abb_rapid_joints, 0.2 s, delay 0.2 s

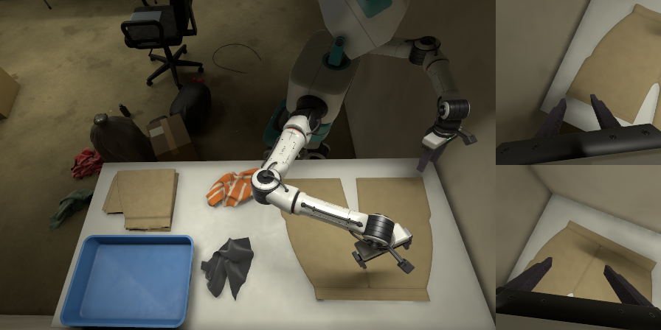R joints 33 102 -23 96 107 -76 45, 432 -535 1007, 39 10 -91, -63 -69 -35, 128. L joints 102 -4 -91 67 -87 81 -142, 525 -113 966, 22 -14 -97, -55 -84 0, 60. Torso joints 311. Base. Camera 147 -823 1869, -25 41 -88, 90 43 -5
T_ROB_R: MoveAbsJ [33.1,101.9,-23.5,95.5,106.9,-75.7,45.1], vmax, fine, tool0;
T_ROB_R: g_MoveTo 128.0;
T_ROB_L: MoveAbsJ [101.8,-3.8,-91.5,66.8,-87.5,80.6,-142.1], vmax, fine, tool0;
T_ROB_L: g_MoveTo 60.0;
Set_torso [310.6];
Set_base [0.0,0.0,0.0];

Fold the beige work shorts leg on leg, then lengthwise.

T_ROB_R: MoveAbsJ [46.8,90.9,-35.4,89.8,98.6,-74.9,51.2], vmax, fine, tool0;
T_ROB_L: MoveAbsJ [101.9,-3.9,-91.5,66.7,-87.4,80.7,-142.1], vmax, fine, tool0;
Set_base [-0.3,0.0,0.0];
